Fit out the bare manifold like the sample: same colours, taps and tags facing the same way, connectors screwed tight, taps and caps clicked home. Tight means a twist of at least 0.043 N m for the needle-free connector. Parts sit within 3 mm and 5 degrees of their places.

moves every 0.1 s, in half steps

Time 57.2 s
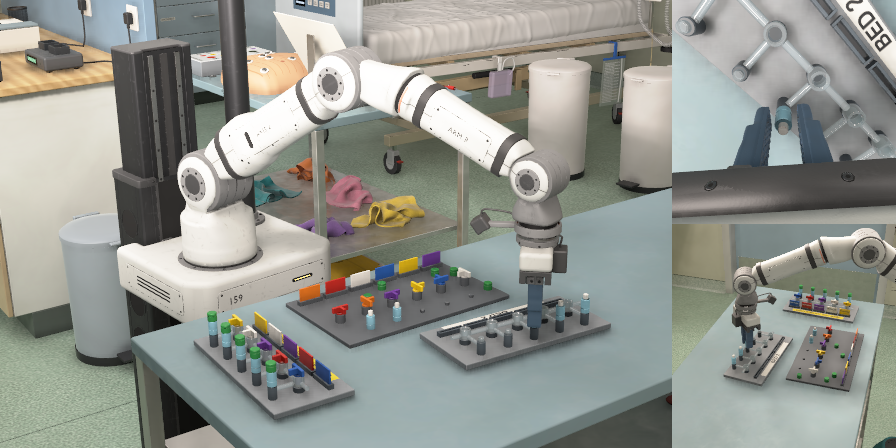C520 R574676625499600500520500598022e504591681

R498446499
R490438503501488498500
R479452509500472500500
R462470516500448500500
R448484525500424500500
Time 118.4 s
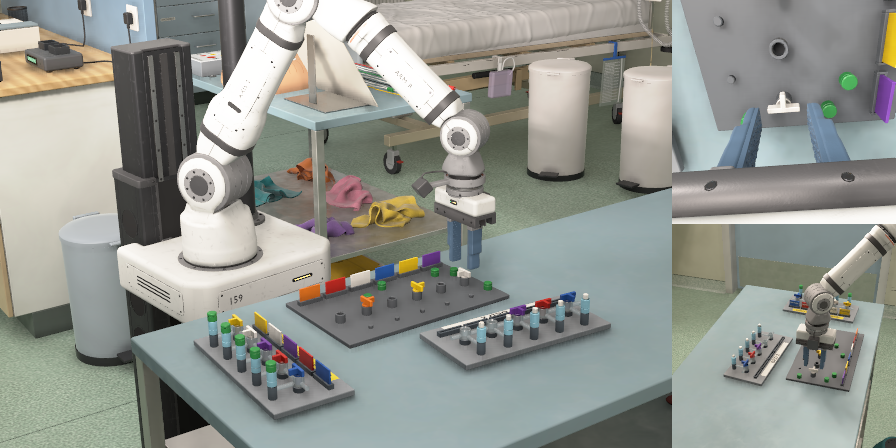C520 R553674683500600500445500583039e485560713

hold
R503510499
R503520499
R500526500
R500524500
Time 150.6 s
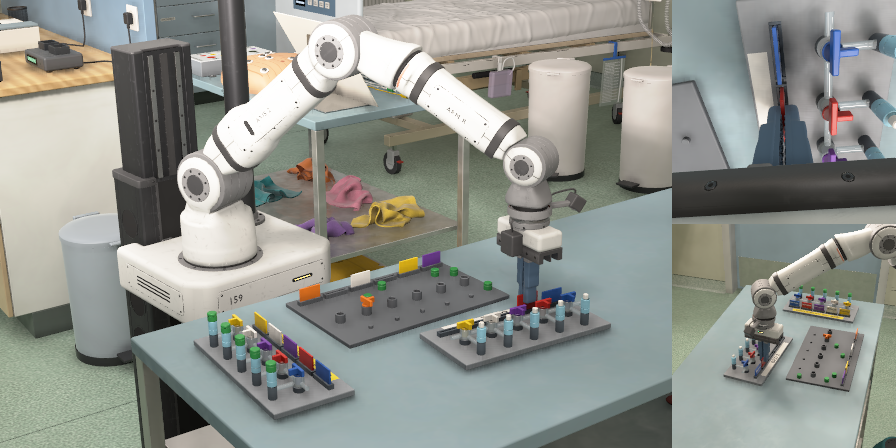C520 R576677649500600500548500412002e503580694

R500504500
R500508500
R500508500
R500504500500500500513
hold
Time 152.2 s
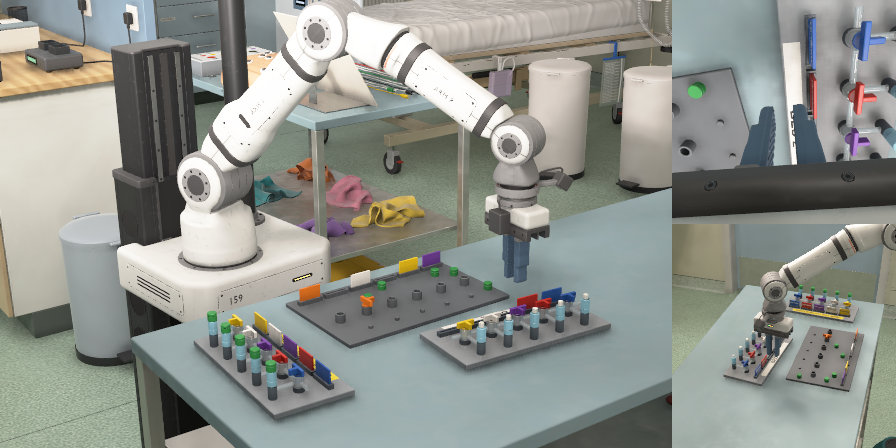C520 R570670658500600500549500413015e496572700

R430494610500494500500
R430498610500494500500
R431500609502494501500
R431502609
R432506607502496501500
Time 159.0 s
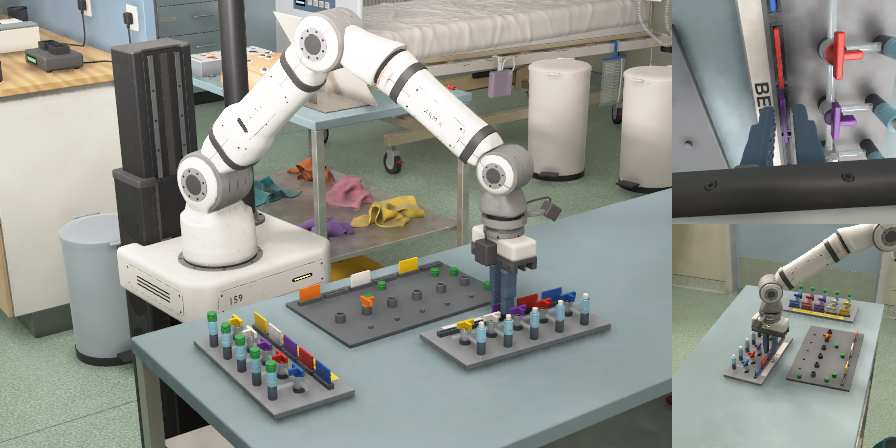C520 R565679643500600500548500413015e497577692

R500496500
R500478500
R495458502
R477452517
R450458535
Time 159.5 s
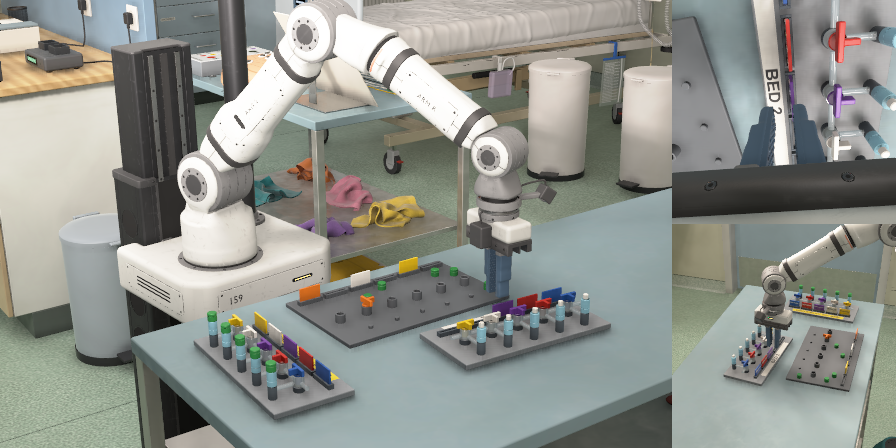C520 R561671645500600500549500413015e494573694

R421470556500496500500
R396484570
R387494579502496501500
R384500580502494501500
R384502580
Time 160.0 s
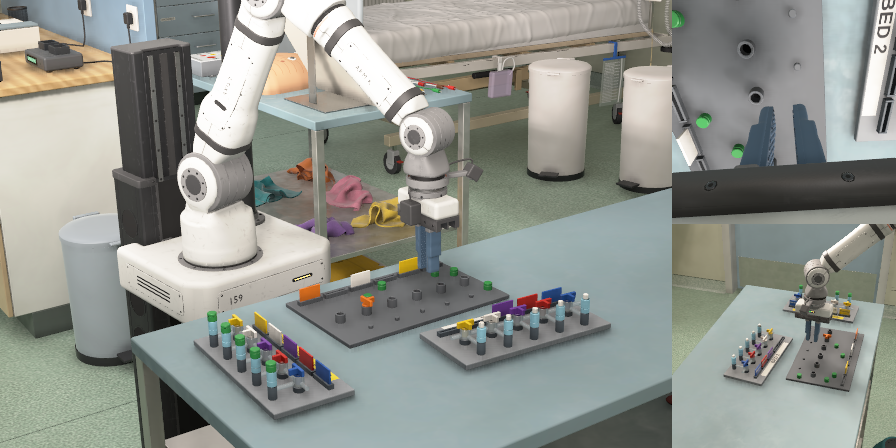C520 R533668664501600500552500415015e474557708

R386502581499496502500
R390508576499494502500
R401516569
R431526547502498501500
R463530524502498501500
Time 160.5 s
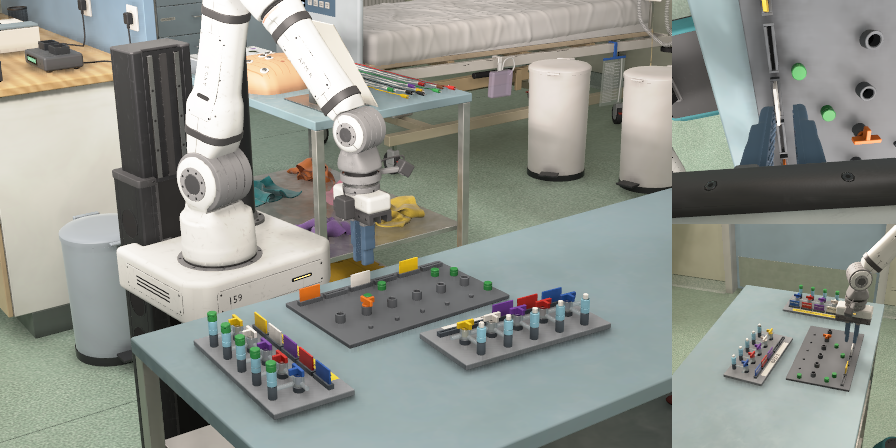C520 R509672680501600500555499416015e455549722

R488522508
hold
hold
hold
R500510500
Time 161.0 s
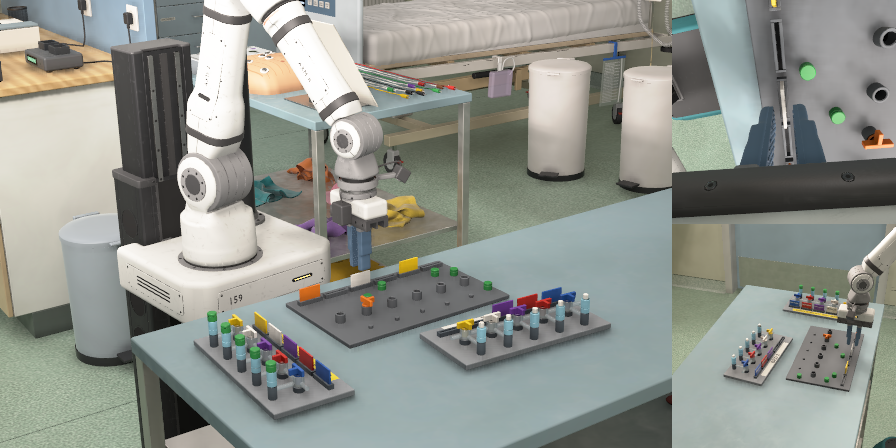C520 R508674681500600500555500417015e456549721

R499520502
R499526502
R500524500
R500516500
R501508498
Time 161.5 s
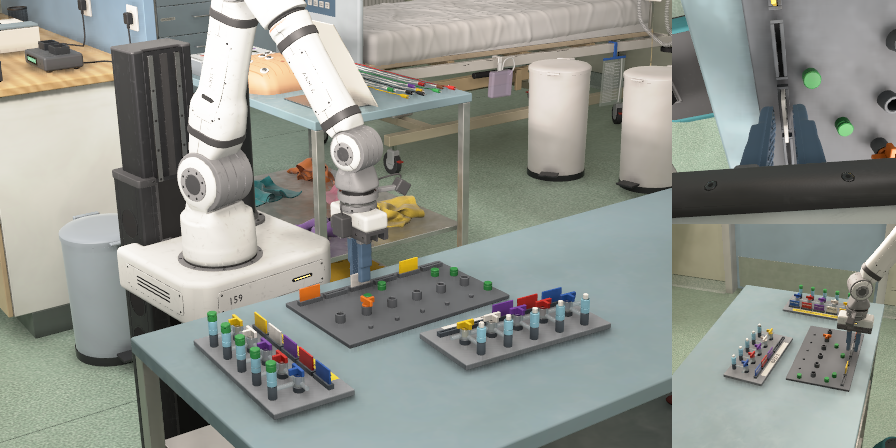C520 R508680681500600500555500417015e459550718

hold
hold
R500498500500500500485
hold
hold
hold
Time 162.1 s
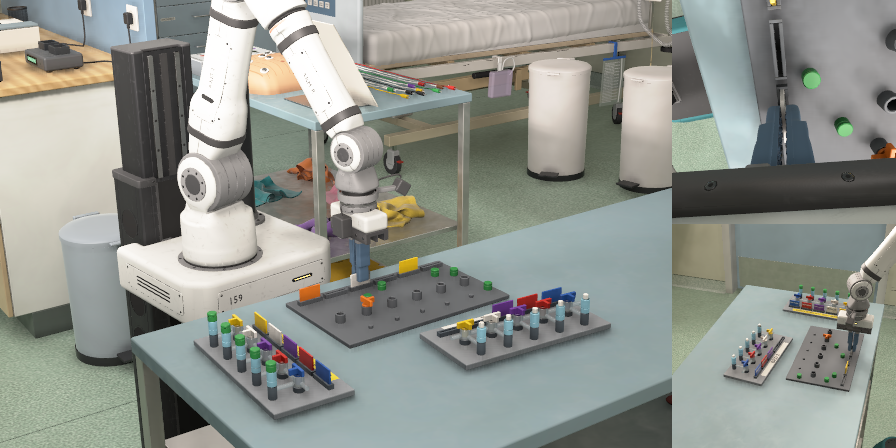C520 R508680681500600500555500417003e460550718

hold
hold
R500494500
R500488500
R499478502
R503470497
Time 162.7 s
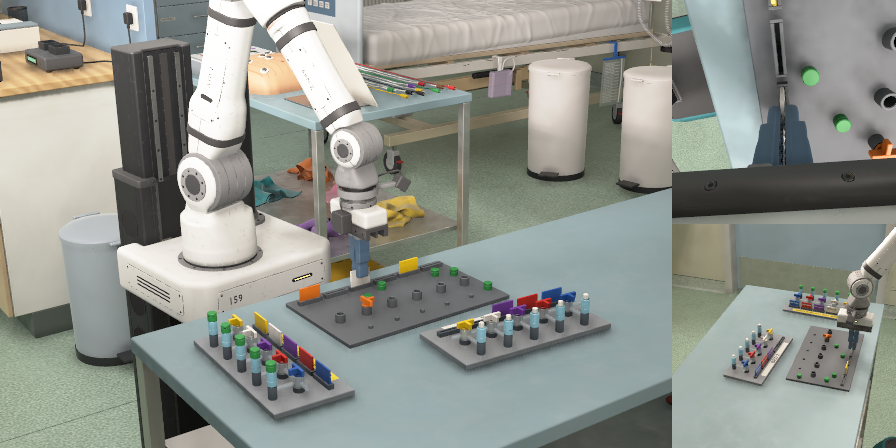C520 R508677681500600500555500417002e458550719

R517466483500502500500
R535466464
R562474438500502500500
R583486418500504500500
R591496408500506500500
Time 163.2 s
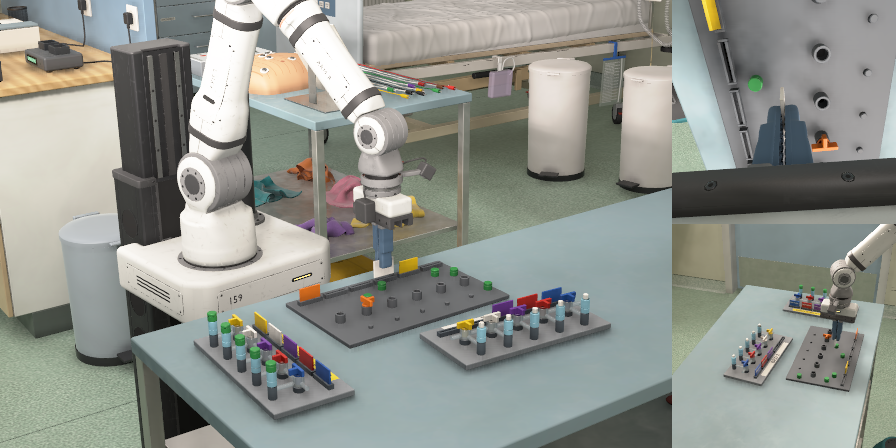C520 R521670669500600500553500416002e464552714

R591500408
R590500410498504499500
R592502409498504499500
R589508412498504499500
R580514419498504499500
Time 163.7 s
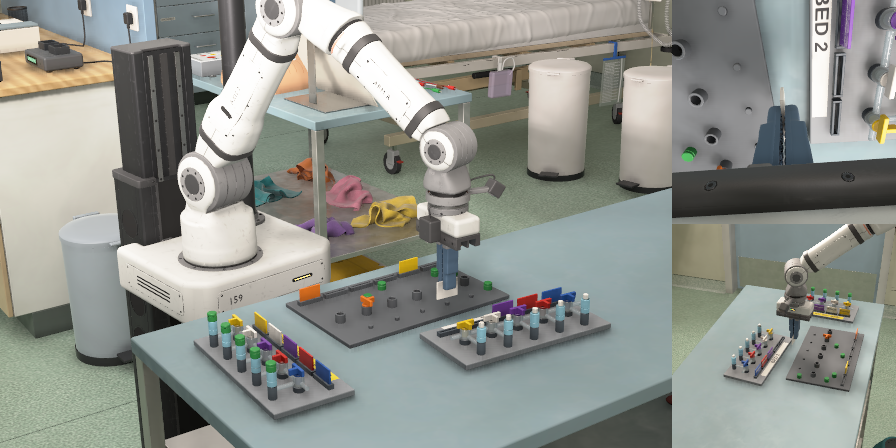C520 R545670645499600500550501413002e483565697

R558520443
R534522468501502498500
R511514487
hold
R499500502498500499500
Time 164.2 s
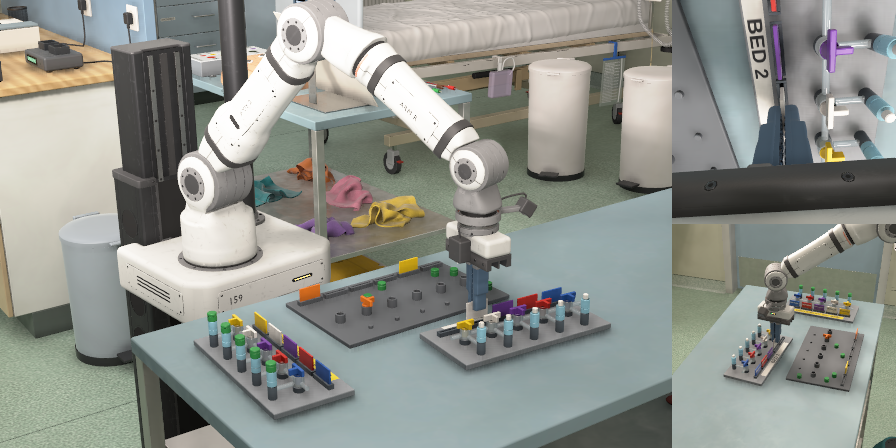C520 R554675637500600501549501413002e490573690

hold
hold
R500504500
R499508502
R499512502500502500500
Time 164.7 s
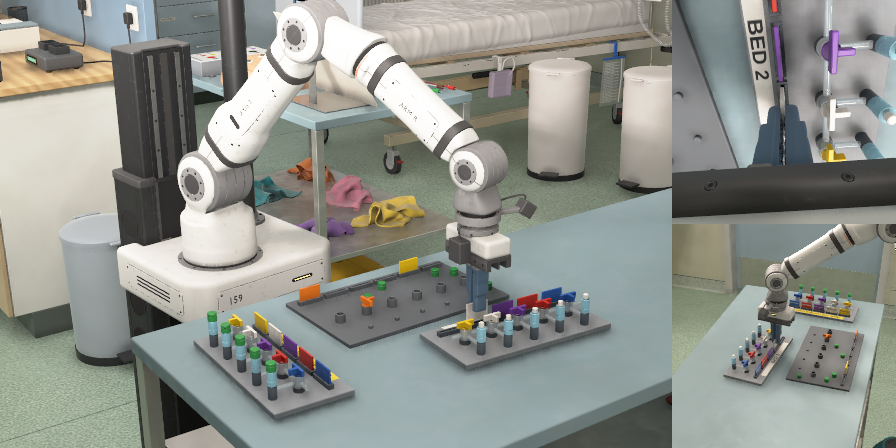C520 R554676637500600500549500413002e491573690

R499510502
R500506500
hold
hold
hold
R500504500
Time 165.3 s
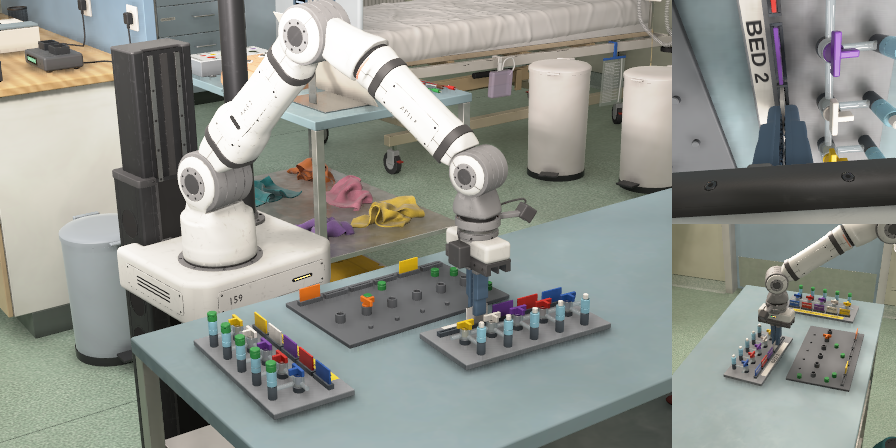C520 R554677637500600500548500412002e491573690

R500510500
hold
R500504500500500500513
hold
hold
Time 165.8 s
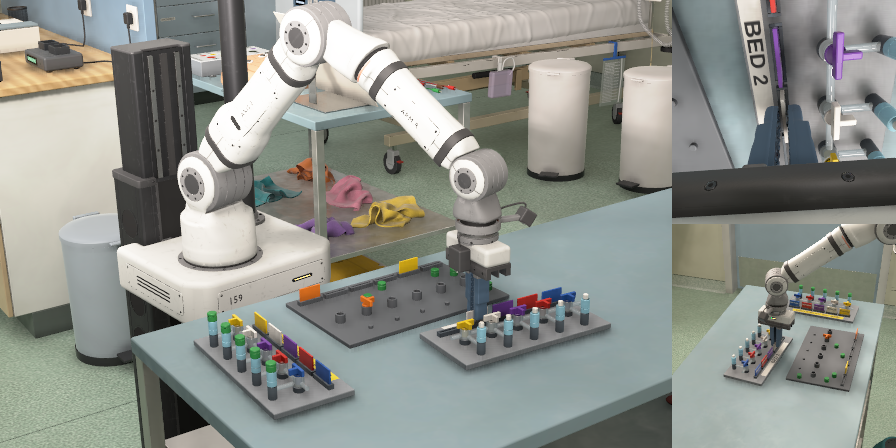C520 R554679637500600500548500412011e492574689

hold
R499496502
R499478502
R499460504
R491452522500498500500
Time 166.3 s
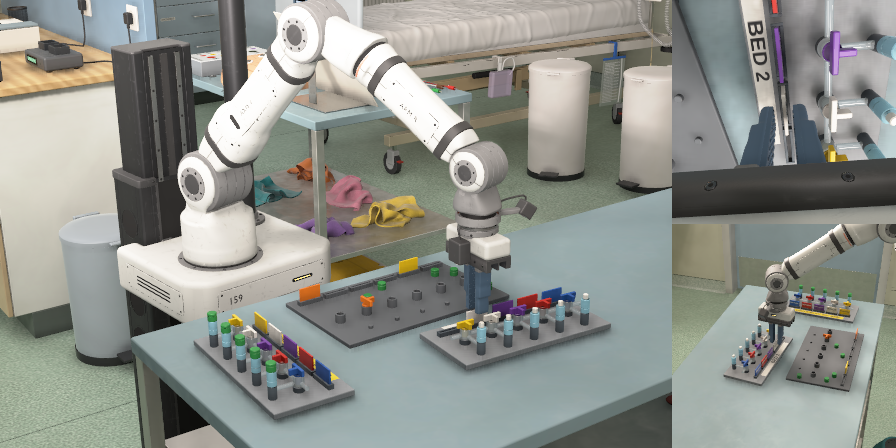C520 R554674638500600500548500412015e490572691

R482456549
R466470583500496500500
R456484610500494500500
R452494621
R451498623502496501500
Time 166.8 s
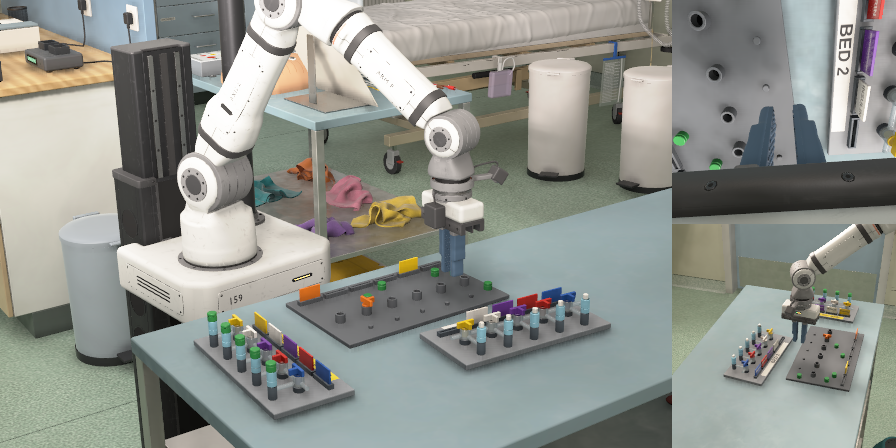C520 R545668660500600499551499414015e479559706

R451502623502494501500
R452504621502494501500
R454510615502496501500
R459518602500496500500
R471526570
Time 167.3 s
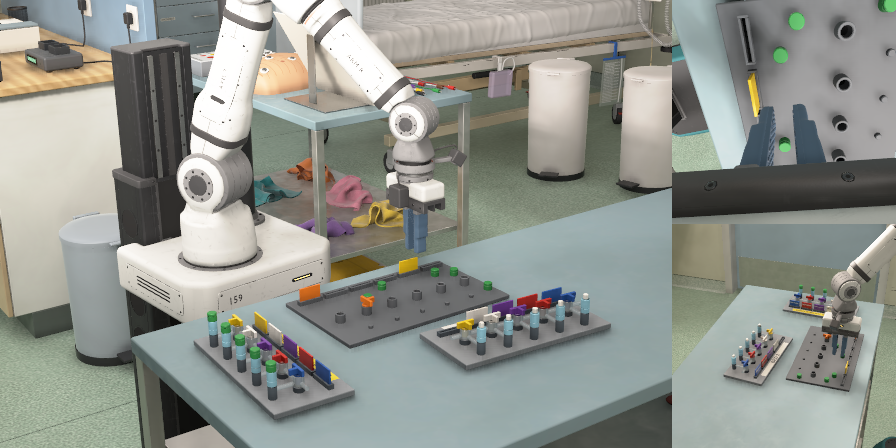C520 R533669688500600500554500416015e466551721

R487528536502498501500
R496520511
hold
hold
hold
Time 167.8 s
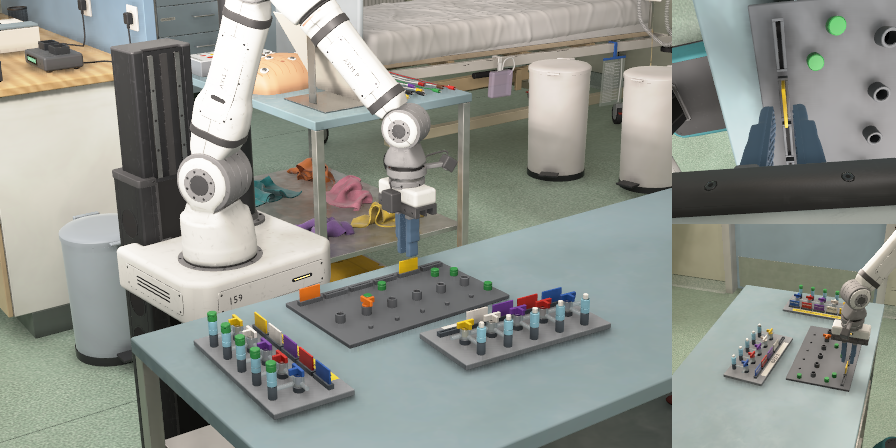C520 R530674696500600500555500417015e467551722

R502510501
R500520500
R500526500500502500500
R500524500
R500516500
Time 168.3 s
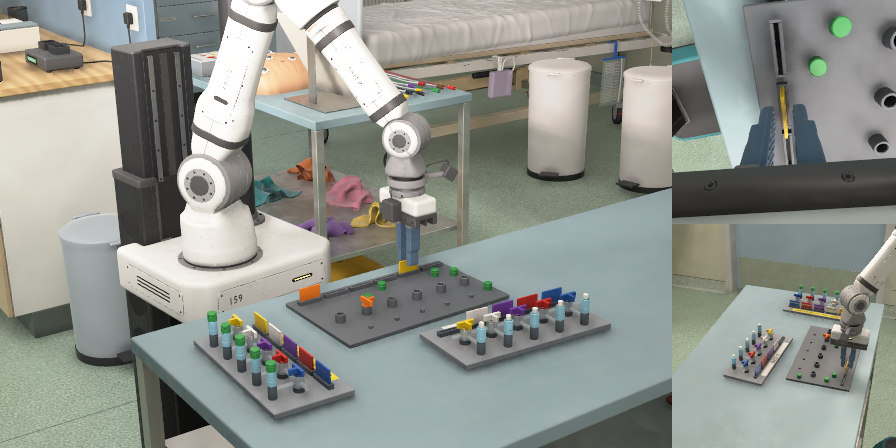C520 R530678695500600500555500416015e470553720

R500508500
R500502500
hold
R500500500500500500485
hold
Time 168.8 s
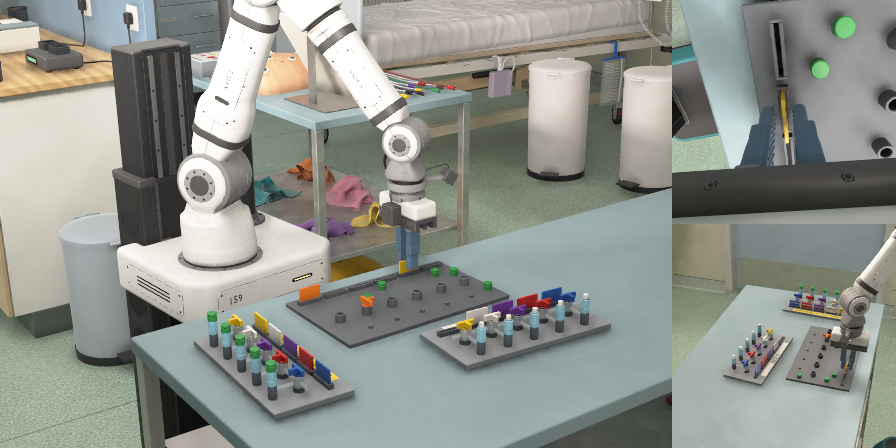C520 R530680696500600500555500416010e471553720

hold
hold
hold
hold
R500492500
R500486500
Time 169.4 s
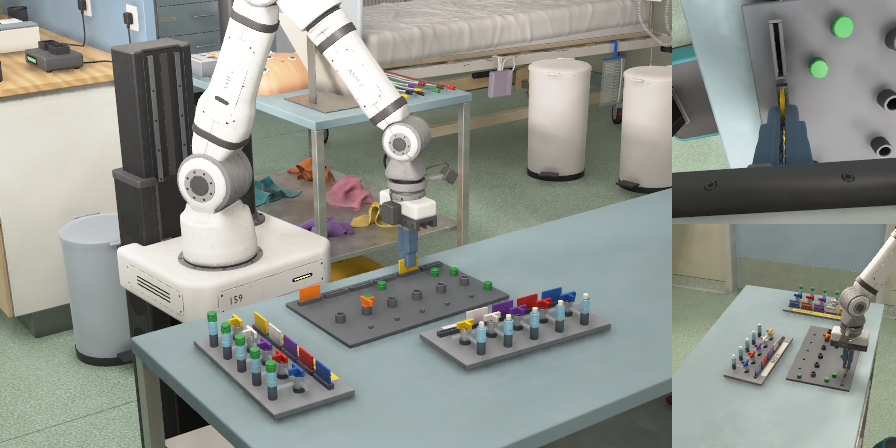C520 R530679695500600500555500416002e471553720

R500478500
R501472496
R505464476
R509464448
R517474410500502500500
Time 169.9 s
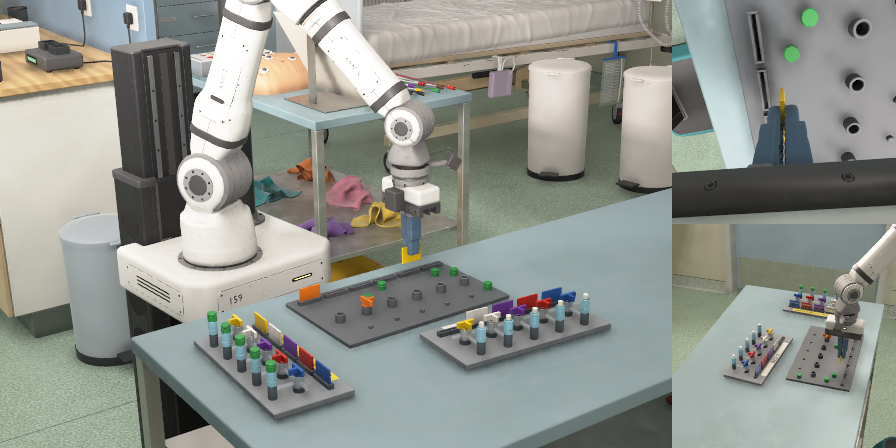C520 R531671688500600500555500416002e467552720

R522488384500504500500
R526496371500506500500
R524500368497506501500
R524500368497504501500
R524502368498504499500
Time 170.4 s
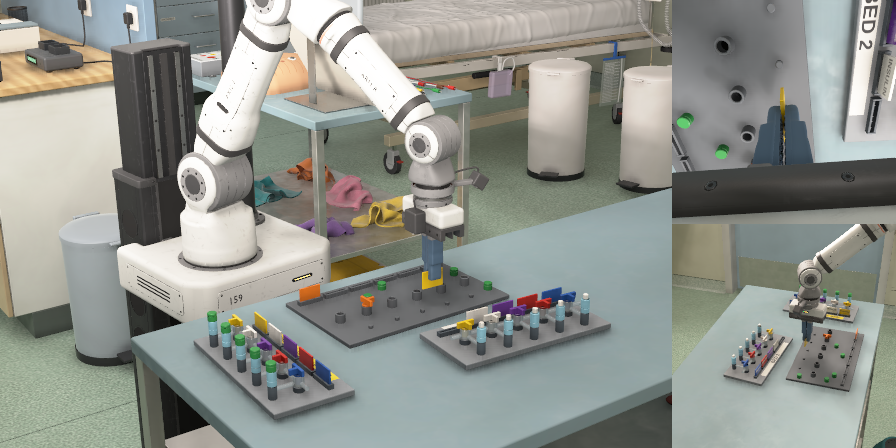C520 R538670653500600501551501414002e477559704

R523508372498504499500
R522516384498504499500
R516522418
R509524454
R505514481
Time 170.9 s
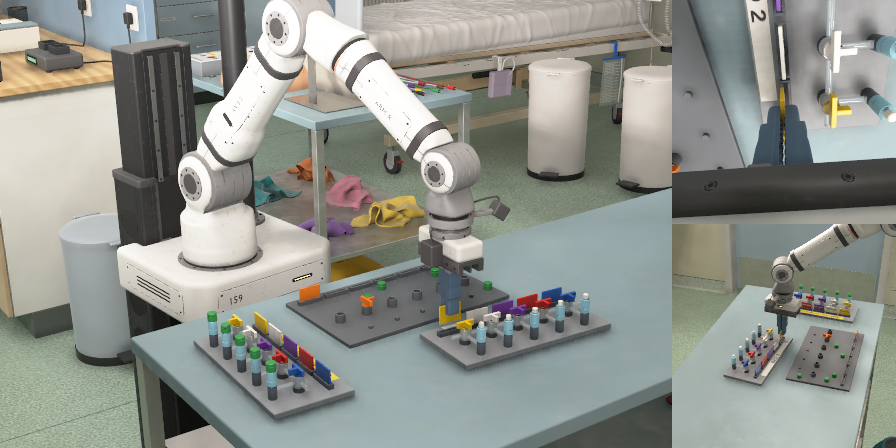C520 R543675631500600500549500413002e485570689

R502506494
hold
hold
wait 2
R499504502500502500500
R499510502
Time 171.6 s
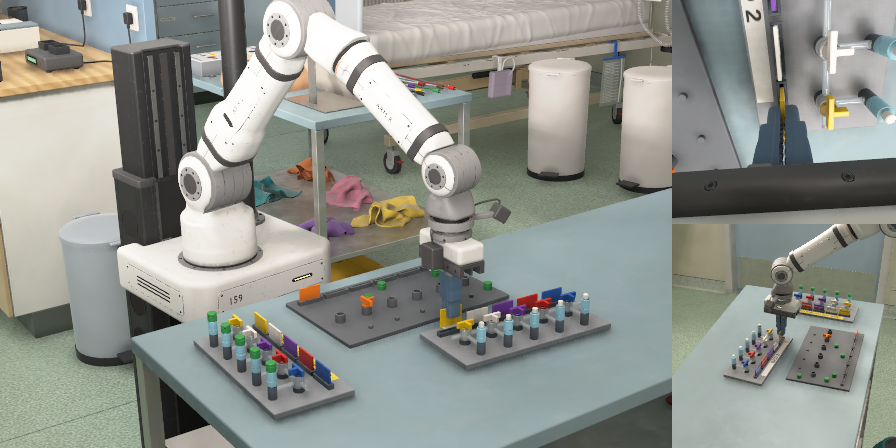C520 R543675631500600500548500412002e485570688

R499512502500502500500
R499512502
hold
R500502500
hold
hold
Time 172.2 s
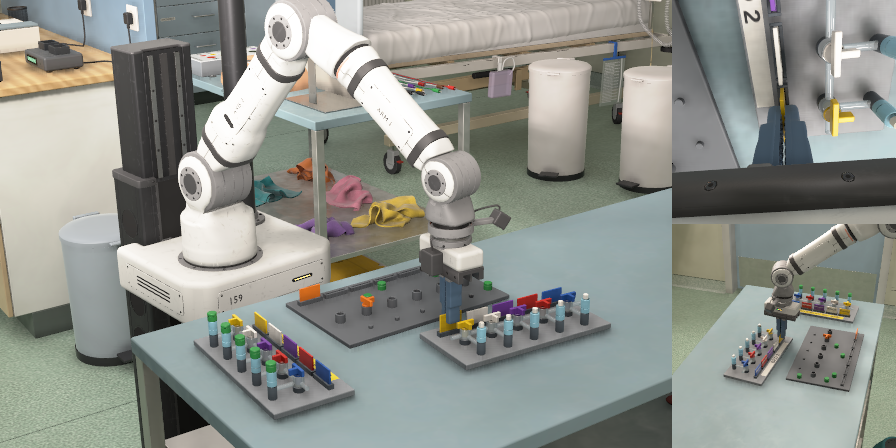C520 R543677631500600500548500412002e486571688

R500504500
R500508500
R500508500
R500504500500500500513
hold
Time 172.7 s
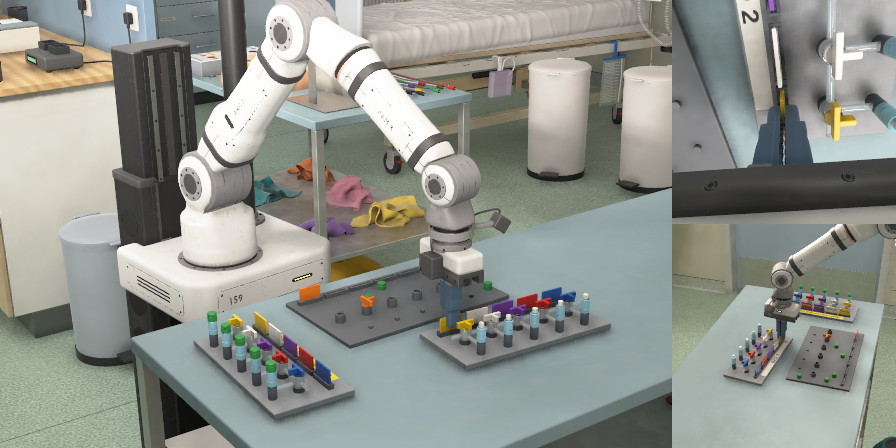C520 R543679631500600500548500412002e486571687

hold
hold
R500496500
R500482500
R502466505500500500509
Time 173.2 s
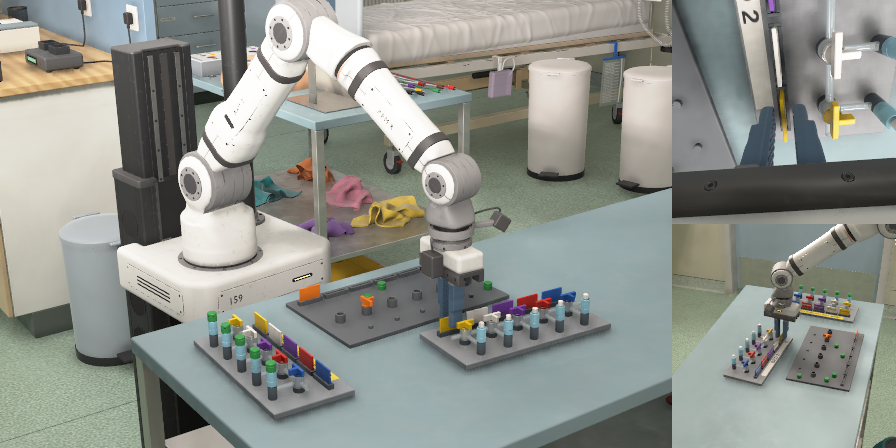C520 R543678631500600500548500412015e486571688

R510460525
R523462552500502500500
R539474583
R551486609500502500500
R555496621500504500500
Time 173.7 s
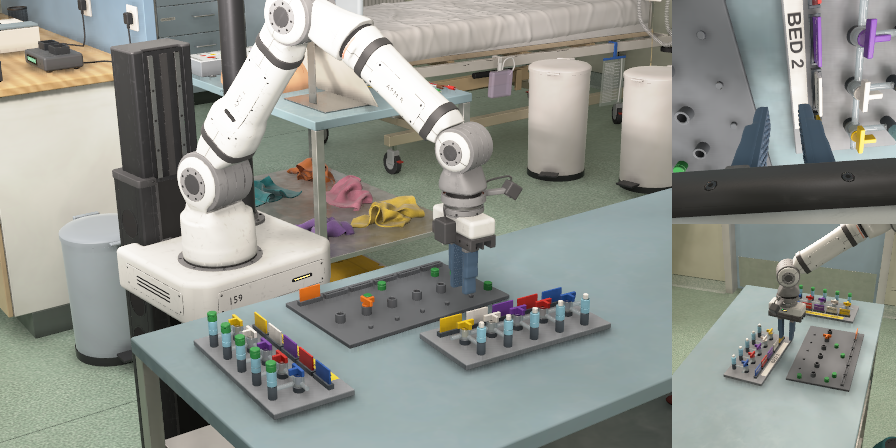C520 R550670648500600500547500411024e486566698

R555502621
R552516616502502501500
R548530606502502501500
R531540570501502498500
R515538534
